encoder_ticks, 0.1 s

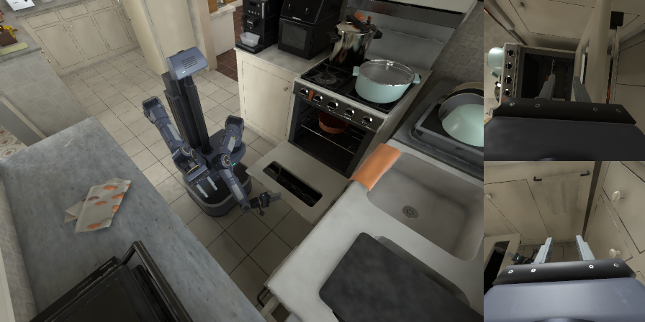R joints 37 -28 25 130 32 15 136, 416 -271 792, 87 0 -50, 0 -100 0, 46. L joints -54 106 -45 66 131 -75 53, 556 100 456, 46 89 -2, 2 -3 -100, 36. Torso joints 141. Camera 939 -495 1665, -49 40 -77, 69 72 -6
2463,1727,2338,3529,2407,2216,3593,46,1429,3251,1536,2801,3539,1195,2654,36,141

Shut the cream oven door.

2465,1726,2340,3527,2407,2219,3594,46,1482,3309,1600,2720,3484,1132,2680,36,140
